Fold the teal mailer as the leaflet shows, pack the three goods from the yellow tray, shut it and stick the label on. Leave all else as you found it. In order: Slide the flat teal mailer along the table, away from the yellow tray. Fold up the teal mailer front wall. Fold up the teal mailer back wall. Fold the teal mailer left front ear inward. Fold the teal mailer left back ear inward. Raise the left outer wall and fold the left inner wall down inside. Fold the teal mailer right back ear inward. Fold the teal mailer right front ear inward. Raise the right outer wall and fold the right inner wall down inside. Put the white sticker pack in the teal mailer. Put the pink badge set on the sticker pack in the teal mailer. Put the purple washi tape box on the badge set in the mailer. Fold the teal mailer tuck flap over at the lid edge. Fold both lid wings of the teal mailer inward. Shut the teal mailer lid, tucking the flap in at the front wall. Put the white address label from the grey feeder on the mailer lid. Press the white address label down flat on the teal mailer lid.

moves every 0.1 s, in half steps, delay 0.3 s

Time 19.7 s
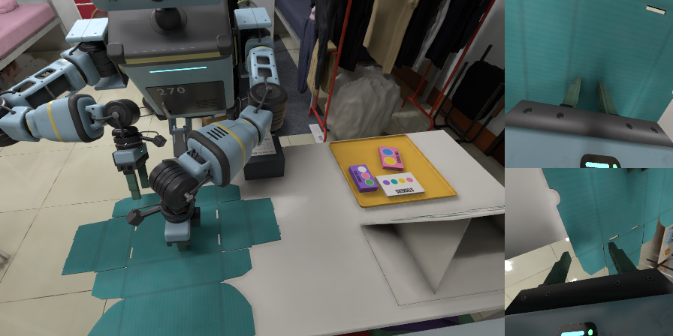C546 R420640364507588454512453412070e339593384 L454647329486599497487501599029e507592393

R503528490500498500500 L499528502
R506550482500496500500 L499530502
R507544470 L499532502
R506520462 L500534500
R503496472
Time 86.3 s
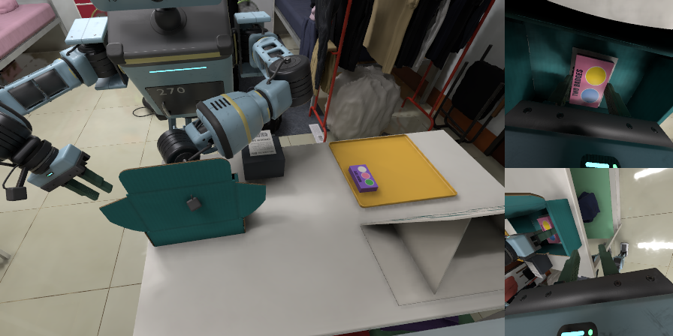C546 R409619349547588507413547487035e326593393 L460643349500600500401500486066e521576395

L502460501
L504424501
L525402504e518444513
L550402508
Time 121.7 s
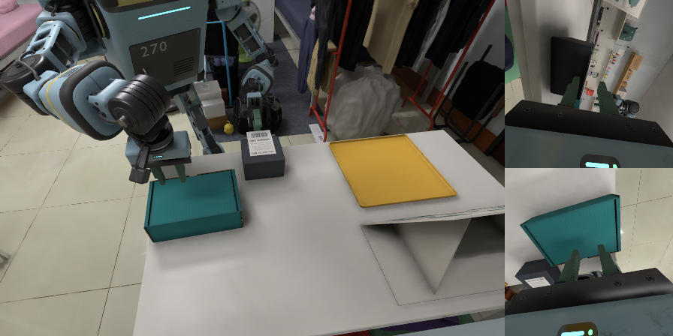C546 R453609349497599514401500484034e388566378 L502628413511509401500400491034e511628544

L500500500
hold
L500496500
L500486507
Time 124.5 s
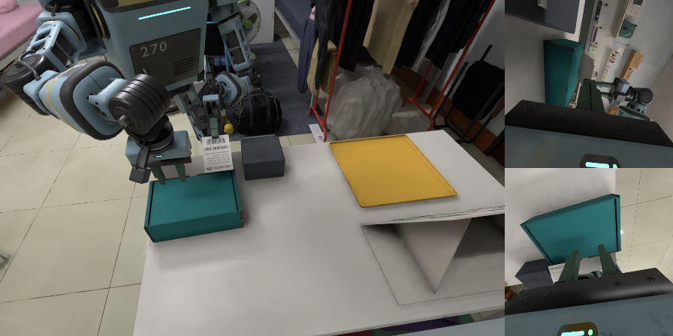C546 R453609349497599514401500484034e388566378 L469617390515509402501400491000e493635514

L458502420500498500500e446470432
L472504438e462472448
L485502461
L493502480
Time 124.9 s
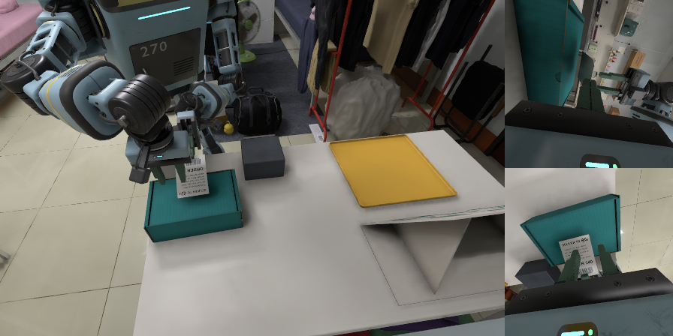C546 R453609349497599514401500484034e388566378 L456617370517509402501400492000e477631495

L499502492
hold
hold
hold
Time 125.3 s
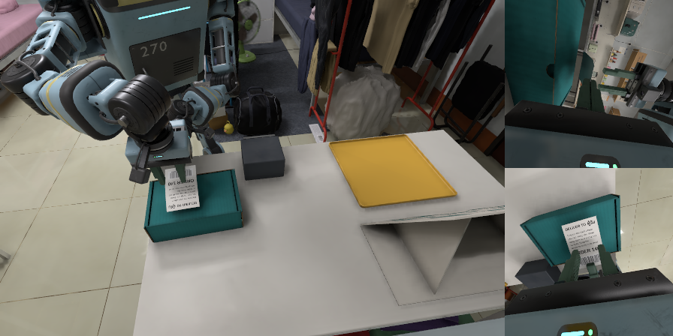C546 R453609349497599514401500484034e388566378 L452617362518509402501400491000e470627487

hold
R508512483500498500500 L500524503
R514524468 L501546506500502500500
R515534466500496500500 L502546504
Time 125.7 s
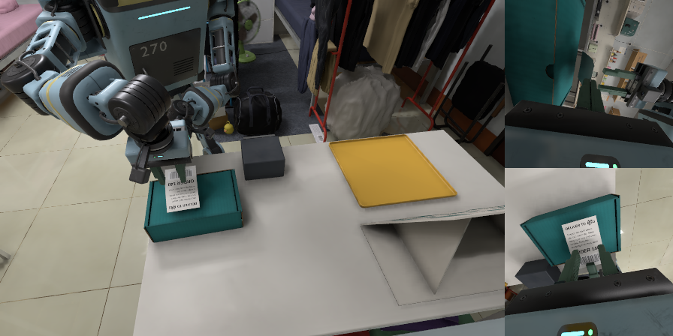C546 R453609349497599514401500484034e388566378 L452617362518509402501400491000e470626487

R512542474 L501528498e499502504
R505556486 L498516499
R501562496
R500552500
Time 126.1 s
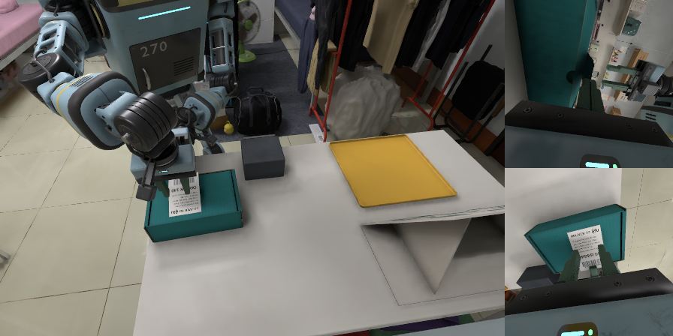C546 R456614343497599514402500482034e394566380 L453625363517509402501400491000e469628489

R500536500
R500522500
R500514500
hold
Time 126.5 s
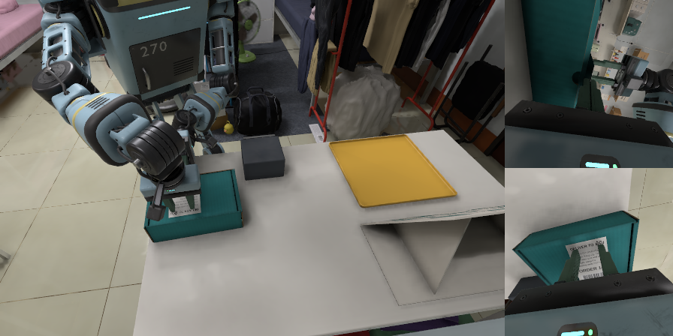C546 R457626342497599514402500482034e397571382 L453626363517509402501400491000e469628489

hold
R498510499 L499492502500500500515
L500486503
L500488503
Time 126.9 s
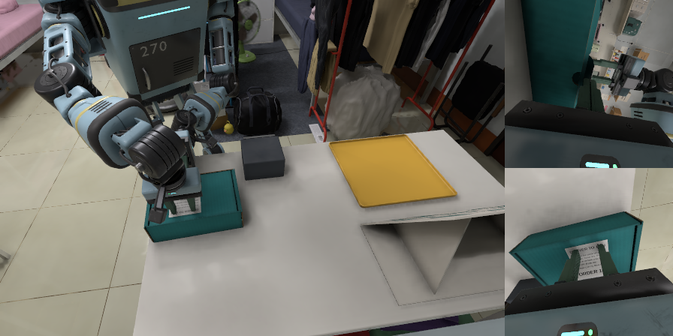C546 R457628342498599514402500482034e397572382 L453626363517509402501400491000e469628489

L499496504
L495498519
L498498536500500500504
R498510499499500502500 L515490534
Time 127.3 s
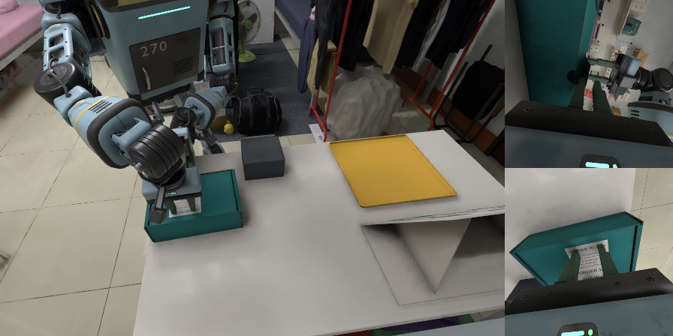C546 R457628342498599514402501482034e397573382 L453624363517509402501400491015e470628489

R498508499 L539480522500498500509e538506516
R500496500490500500500 L568470514e563498510
R499486504481500498500 L590464511504502501508e585488507
R496486515482500497500 L601458506512510501500e613468500
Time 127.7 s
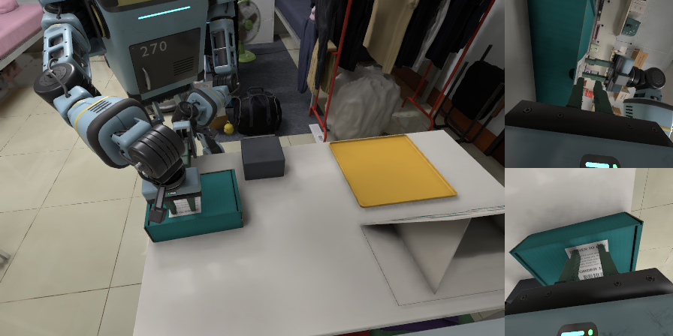C546 R457628342498599513402501482034e397573382 L454622370517509402501400491026e472631494

R495496526487500498500 L599458502519516502504e632446492
R496514522491500498500 L584466499520516503500e623436490
R499524512 L564476498518516503500
R498518503 L538484499512510501500
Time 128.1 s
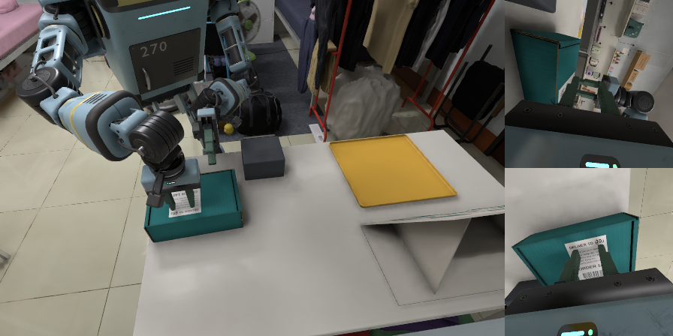C546 R456626344500600502402500482034e389573379 L474614372513515402501401485040e490628495

hold
R499498502
R499482504e500486497 L498502499502500501500
R497480518e491486496
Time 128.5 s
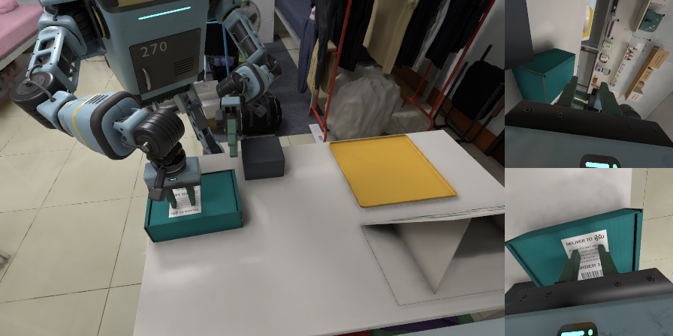C546 R456628347501600499402500482034e385575379 L486609372505525403501403475040e510616494

R495492534 L500500500
R494514528
R499526512
R499524502
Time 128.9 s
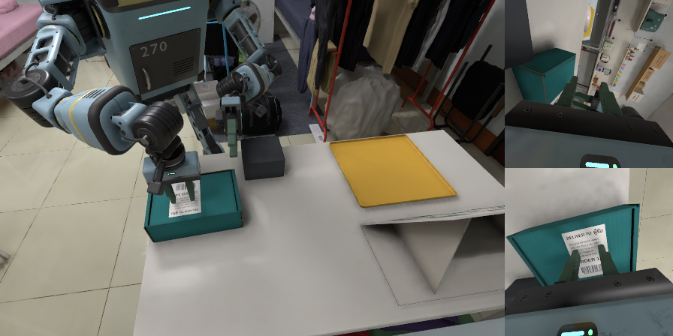C546 R455626350500600500402500482034e384574378 L486609372504526404501403474040e511616494

R500508500
R499496502
R499482504
R497480518
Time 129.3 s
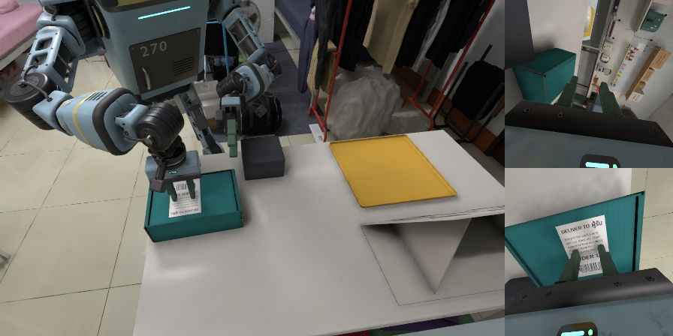C546 R455628352501600499402500482034e382576378 L485609372504526404501403474040e511615494

R495492534
R495514529
R498526513
R499522502
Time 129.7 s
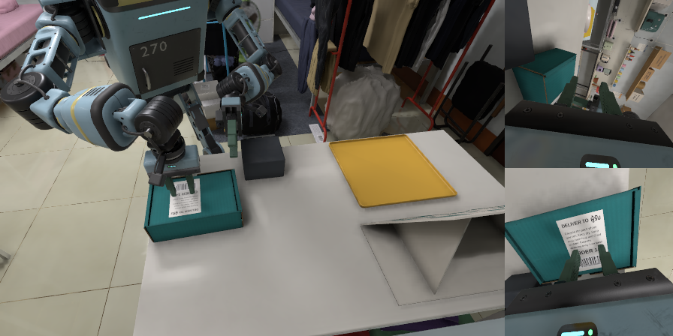C546 R454626355500600500402500482034e381575378 L486610371504526404501403474040e511616494

R500510500
R499496502
R499480504
R497478518
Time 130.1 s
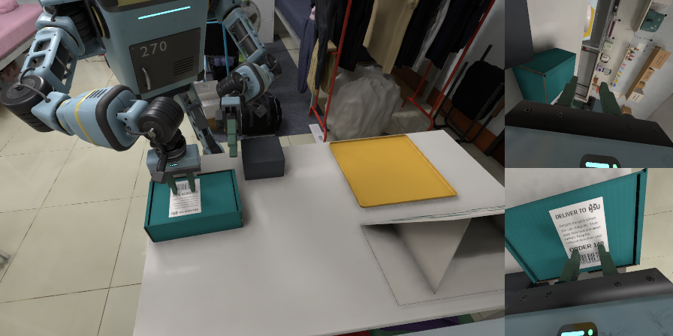C546 R454629358501600500402500482034e379577378 L485609372504526404501403474040e511615494

R495490534e485494496
R494514528
R498528513
R500526503
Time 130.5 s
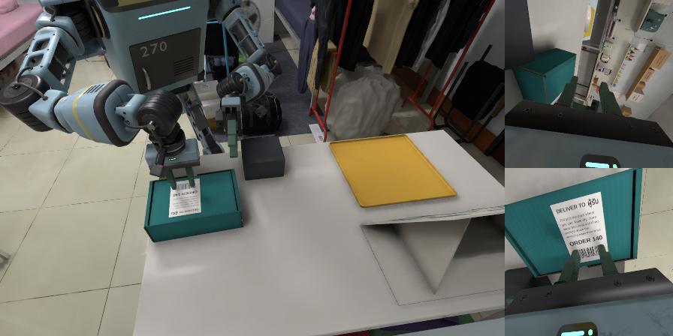C546 R453626361500600500402500482034e378576378 L486610371504526404501403474040e511616494

hold
hold
hold
hold
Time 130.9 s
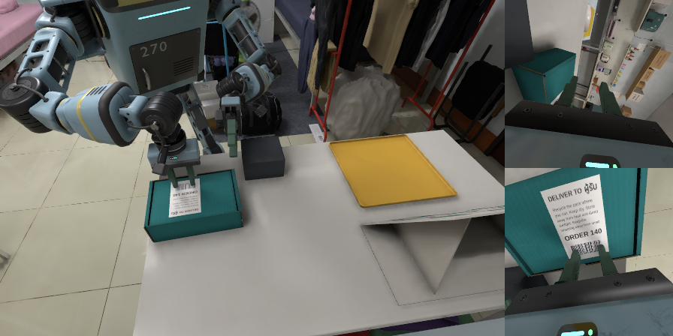C546 R453629363500600500402500482033e377577378 L485609372504526404501403474040e511616494

hold
hold
hold
L501502498
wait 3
R501480498
R502448494502500501503
R500428487
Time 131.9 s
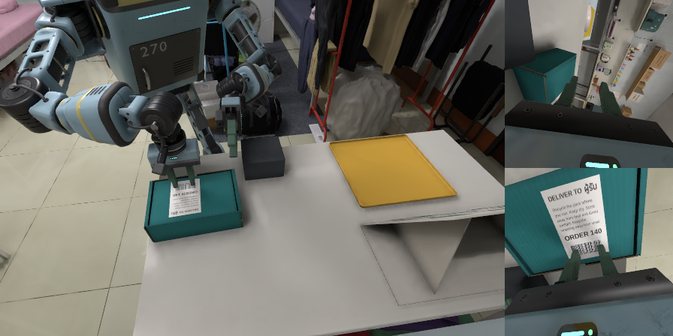C546 R453629363501600500402500482033e376577378 L486610372504526404501403474040e511616494

R492428481502500501506
R477432470504500501500
R461434458509500502509e483458492
R447436447510502503500
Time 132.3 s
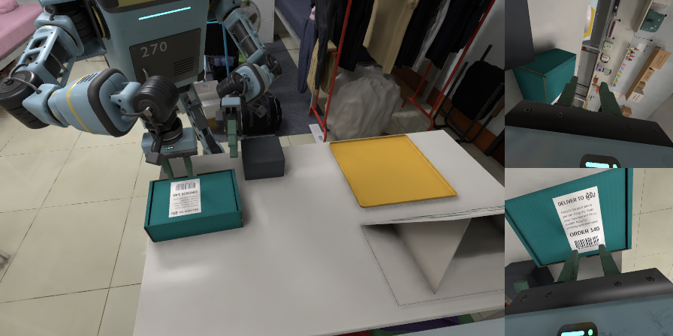C546 R452618362500600500402500482042e377574377 L486610371504526404501403474040e511616494

R440440444513500502509
R437450444513500502500e478460496
R443460449512500504500e483462499
R464476468e493478500
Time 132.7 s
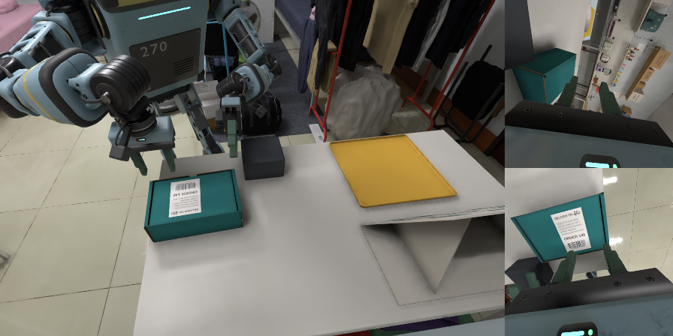C546 R443604352499600506402500482058e374565375 L486610371504526404501403474040e511616494

R487494490503500500500
hold
hold
L521470509500500500510
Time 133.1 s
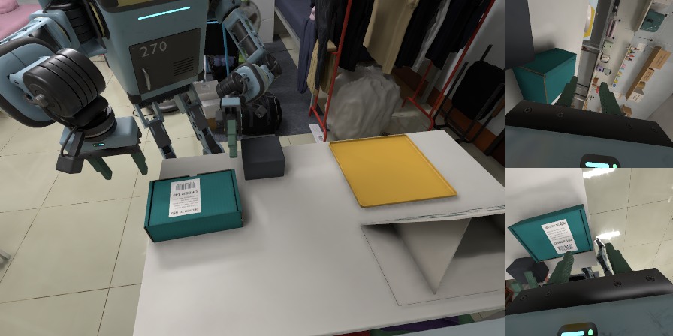C546 R433596343498599514402500482060e370559375 L486610371504526404501403474040e511616494

L545438517500500500520
L557424521e557454511
L551432522e554454511
L530456513
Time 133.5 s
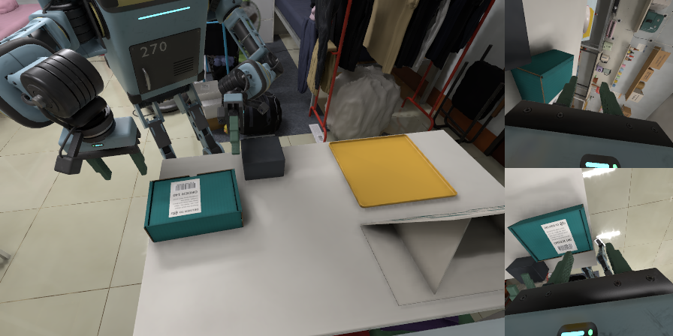C546 R433596343498599514402501482060e370559375 L489605373505526404501403474050e512615494

R500500500 L510486503
hold
hold
hold
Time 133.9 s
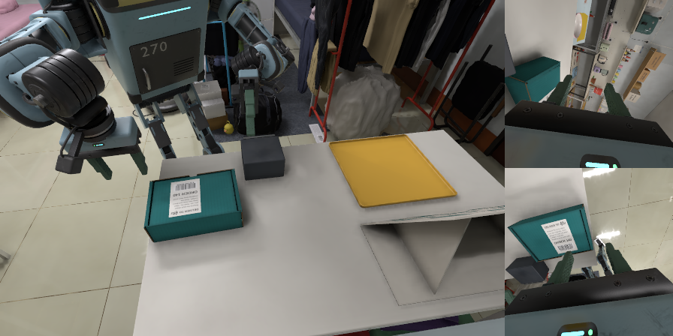C546 R433596344498599514402501482060e370559375 L497594376504526404501403474060e522606496

hold
hold
hold
hold
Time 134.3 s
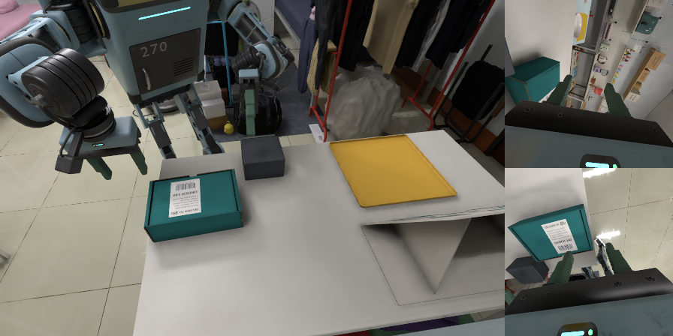C546 R433596344498599514402501482060e370559375 L497594376504526404501403474060e522606496

hold
hold
hold
hold
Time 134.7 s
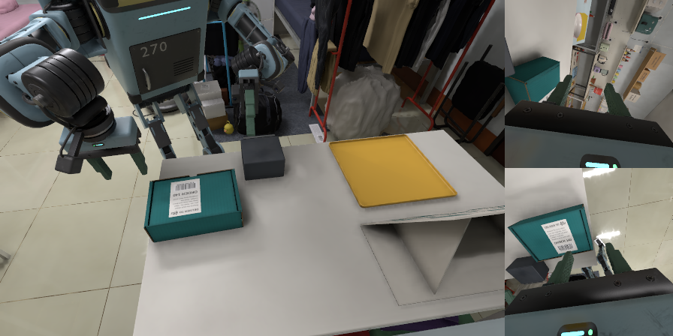C546 R433596344498599514402501482060e370559375 L497594376504526404501403474060e522606496

done
